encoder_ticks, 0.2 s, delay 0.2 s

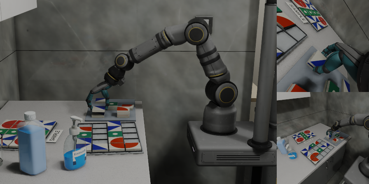R joints -13 18 -25 106 32 24 -33, 549 -48 956, 0 0 -100, 100 -1 0, 46, tips 13 9 105, 18 68 105, 3 68 105. Torso joints 518. Base. Camera 416 1590 1490, -2 -96 -27, -100 2 1
1895,2253,1759,3251,2407,2320,1676,46,13,9,105,18,68,105,3,68,105,518,0,0,2048

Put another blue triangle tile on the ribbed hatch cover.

1422,2181,1401,3322,1912,2372,2450,32,14,20,104,17,60,104,4,64,104,518,0,0,2048
